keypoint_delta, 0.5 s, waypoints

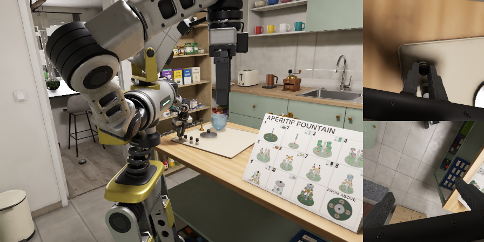R 84 93 503, 0 100 0, 23 0 97, 110. L -31 513 1422, -17 94 30, 87 0 49, 17. Base. Camera 555, -1 29 96, 100 5 0

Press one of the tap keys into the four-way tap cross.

L500487500496500498504500502 B500500500
